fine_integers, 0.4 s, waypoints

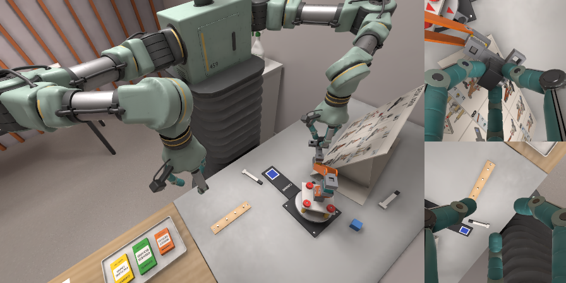R 399 -324 315, 0 0 -100, -100 0 0, 50, tips 0 -33 146, 29 16 146, -29 17 146. L 467 125 204, 2 -3 -100, -98 -21 -1, 22, tips 0 17 146, 18 -10 146, -15 -9 146. Base. Camera 675 -383 725, -63 30 -72, 56 82 -14
39919,-32395,31528,22246,-22159,63,5001,0,-3296,14611,2859,1637,14601,-2858,1672,14638,46730,12548,20380,24332,-19635,576,2152,0,1728,14558,1832,-1046,14601,-1543,-907,14580,0,0,0

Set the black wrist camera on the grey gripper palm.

39955,-32457,31489,22241,-22161,48,5017,0,-3279,14608,2883,1644,14608,-2807,1619,14641,46793,12581,19549,24365,-19654,583,682,0,1217,14347,821,-458,14100,-747,-794,14278,4,3,5
